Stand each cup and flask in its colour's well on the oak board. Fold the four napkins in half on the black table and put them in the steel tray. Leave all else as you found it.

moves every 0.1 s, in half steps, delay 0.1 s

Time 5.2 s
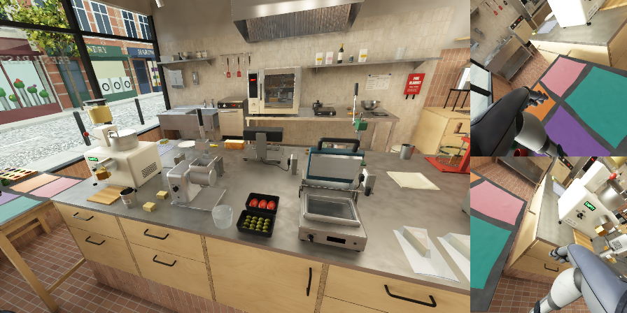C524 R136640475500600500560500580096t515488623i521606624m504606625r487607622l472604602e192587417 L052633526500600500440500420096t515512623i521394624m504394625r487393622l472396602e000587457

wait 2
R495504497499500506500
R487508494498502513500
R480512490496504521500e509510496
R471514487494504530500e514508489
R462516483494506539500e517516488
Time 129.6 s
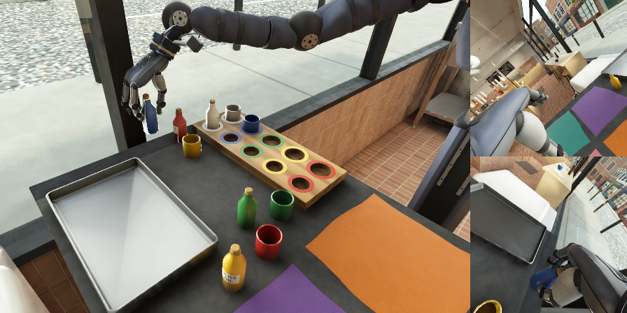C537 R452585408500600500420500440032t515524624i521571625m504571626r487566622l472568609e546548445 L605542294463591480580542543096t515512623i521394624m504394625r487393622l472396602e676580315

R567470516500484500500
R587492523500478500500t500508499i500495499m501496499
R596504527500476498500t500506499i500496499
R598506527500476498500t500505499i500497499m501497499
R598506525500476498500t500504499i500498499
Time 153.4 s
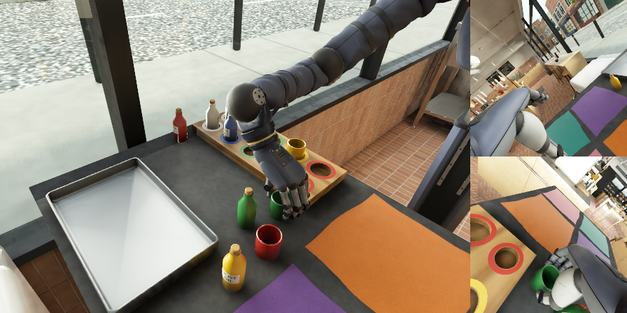C537 R529612359500600500575500434046t515517624i521577626m504578625r487577622l472580609e559566431 L605542294463591480580542543096t515512623i521394624m504394625r487393622l472396602e676580315

Rt501512498i500493499m500496499r500495500l500494500
Rt501510499l500496500
Rt500510499i500493499m501496500r500496500l500497500
hold
Rl500499500
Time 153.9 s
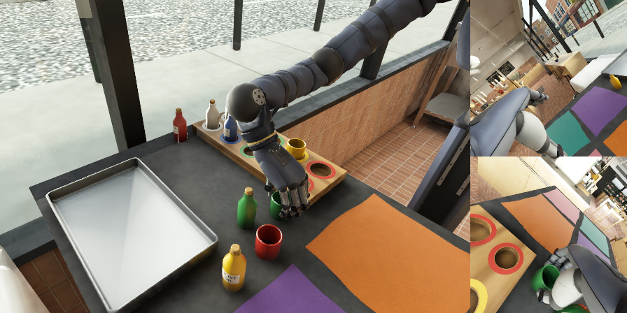C537 R529612359500600500575500434042t515519624i521575625m504577625r487571622l472573609e559566431 L605542294463591480580542543096t515512623i521394624m504394625r487393622l472396602e676580315

R500498500m500496499
R500490500
R500480502t501509498i500494499
R500472502t501508498i500495499
R500464500t501507499
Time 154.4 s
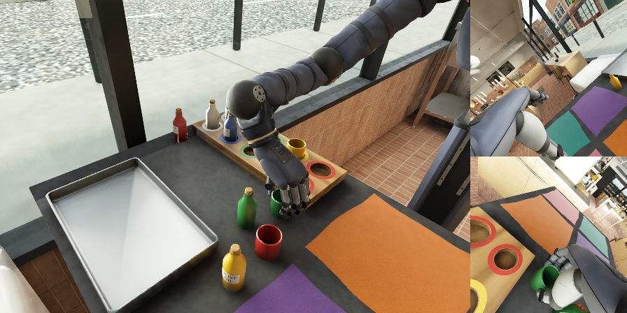C537 R529609359500600500575500434042t515519624i521575625m504576625r487570622l472572609e558565431 L605542294463591480580542543096t515512623i521394624m504394625r487393622l472396602e676580315

R500450500t500509499
R500438500t500511498i499494499
R502430504m500496499r500499500l500499500
R503430510500502500500t501512498i500493499
R503450518500512500500
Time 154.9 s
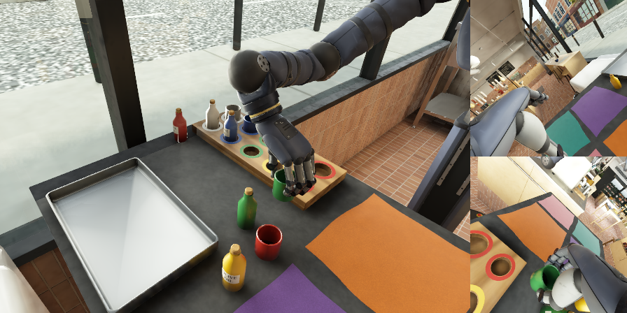C537 R529593359500600500575500434041t515519624i521575625m504576625r487570622l472572609e555562433 L605542294463591480580542543096t515512623i521394624m504394625r487393622l472396602e676580315

R503472526500522498500
R504488534500528498500
R506496540500532500500
R506500542500532500500
R506500542500532500500
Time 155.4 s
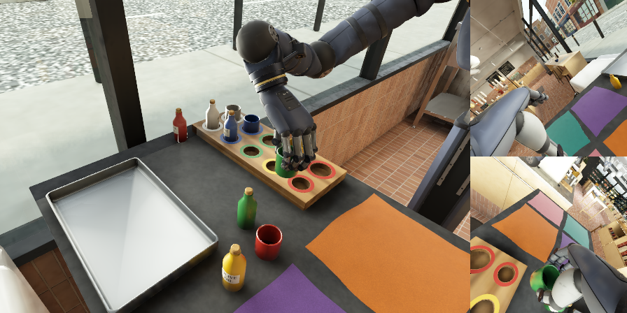C537 R530588368500600500557500418041t515519624i521575625m504576625r487569622l472572609e558567446 L605542294463591480580542543096t515512623i521394624m504394625r487393622l472396602e676580315

R506500542500532500500
R506500544500532500500
R506500544500532500500
R506500544500532500500
R506500542500532500500
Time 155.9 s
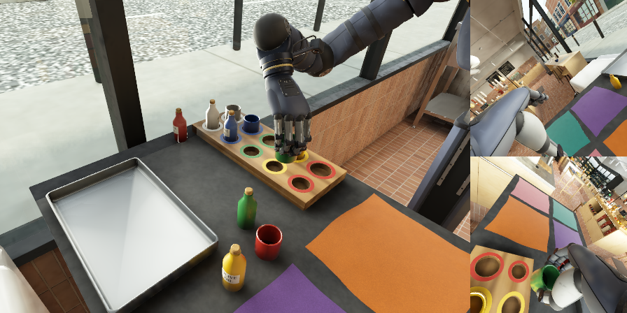C537 R532588380500600500529500404041t515519624i521575625m504576625r487569622l472572609e565571462 L605542294463591480580542543096t515512623i521394624m504394625r487393622l472396602e676580315

R506500542500532498500
R504500542500532498500
R502500544500532500500
R503502546500532500500
R501502548500532500500
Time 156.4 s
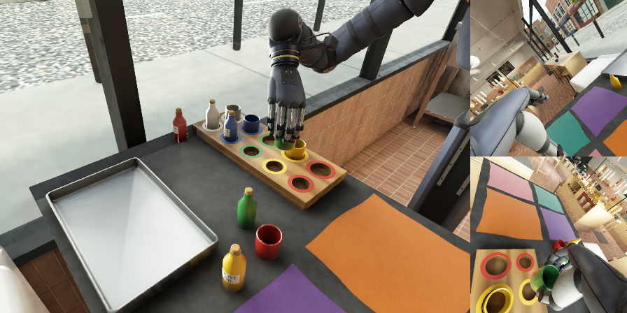C537 R533588392500600499498499400041t515519624i521575625m504576625r487569622l472572609e573573476 L605542294463591480580542543096t515512623i521394624m504394625r487393622l472396602e676580315

R499504548502532500500
R499504550502532500500
R497504550500532500500
R495504550500532500500
R495506550502532500500
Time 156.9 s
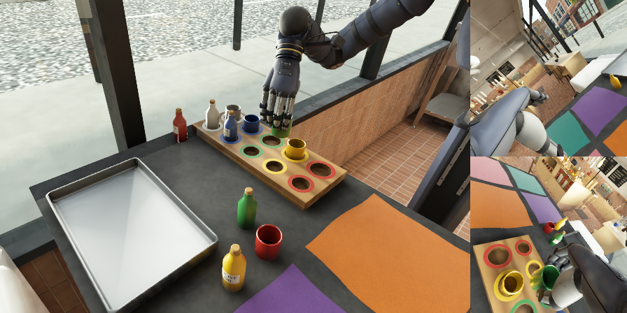C537 R532589406500600499467499405041t515519624i521575625m504576625r487569622l472572609e584574486 L605542294463591480580542543096t515512623i521394624m504394625r487393622l472396602e676580315

R495506548502532500500e541512518
R496508540500530500500
R498512530500524500500
R497520524502516500500
R497528520502510500500
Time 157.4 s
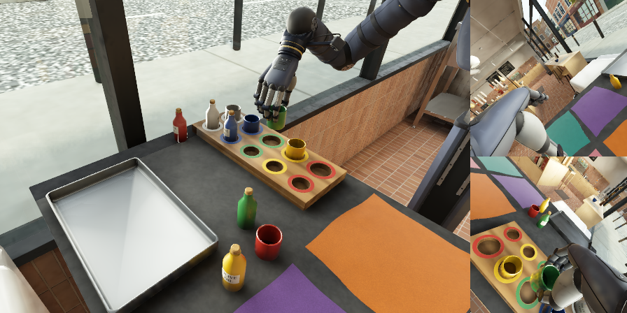C537 R531592417500600499444499417041t515519624i521575625m504576625r487569622l472572609e594577490 L605542294463591480580542543096t515512623i521394624m504394625r487393622l472396602e676580315

R499536512
R500540504
R502534500
R500522500
R500512500
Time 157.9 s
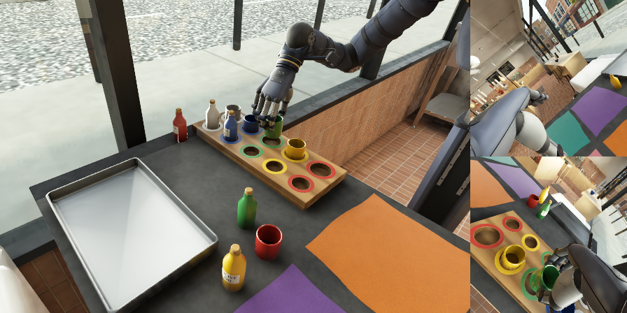C537 R531601419500600500441500419041t515519624i521575625m504576625r487569622l472572609e599578490 L605542294463591480580542543096t515512623i521394624m504394625r487393622l472396602e676580315

hold
hold
hold
R500504502
R500510502
R500514502
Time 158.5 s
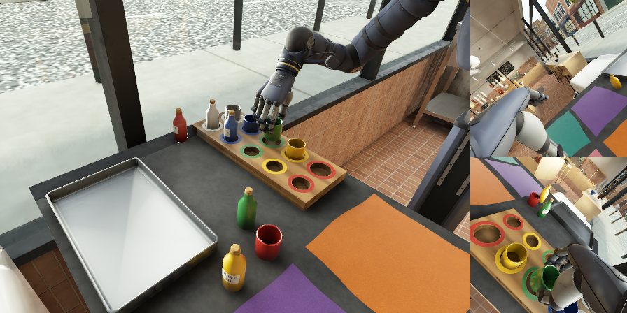C537 R530603419500600500441500419041t515519624i521575625m504576625r487569622l472572609e600578490 L605542294463591480580542543096t515512623i521394624m504394625r487393622l472396602e676580315

R502516500
R502518500
R500518500
R500516500
R500514500
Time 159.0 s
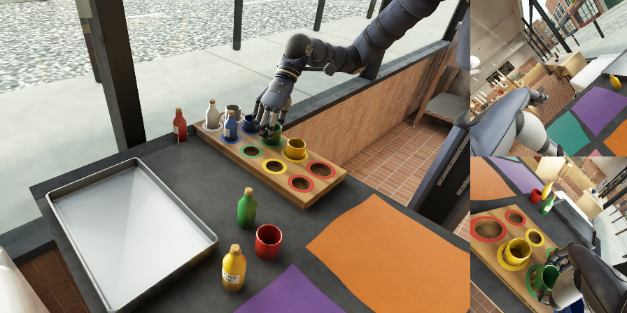C537 R531608419500600500441500419041t515519624i521575625m504576625r487569622l472572609e602579490 L605542294463591480580542543096t515512623i521394624m504394625r487393622l472396602e676580315

hold
Rt500511498i499493499m501495499
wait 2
Rt500506500i500497500m500498500
Rt500501500i501500500m499500500
Rt500499500i500501500m500501500r500502500l500502500
R500502500t500497500i500503500m500503500r500503500l500503500
Rt500496500i500504500m500504500r500505500l500505500
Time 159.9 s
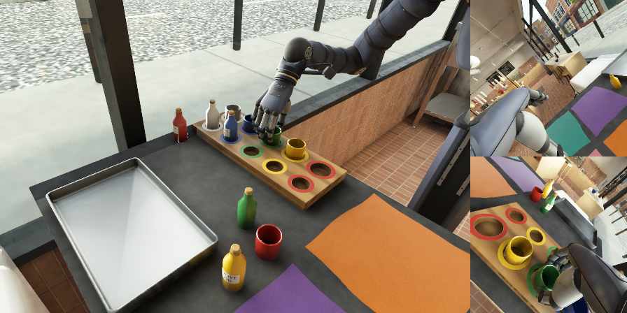C537 R531609419500600500441500419045t515517624i522577625m504577625r487570622l472573609e602579490 L605542294463591480580542543096t515512623i521394624m504394625r487393622l472396602e676580315

Rt500493500i500506500m500506500r500511500l501508500
Rm500504500r500511500l500510500
hold
Rl500504500
Rl500502500
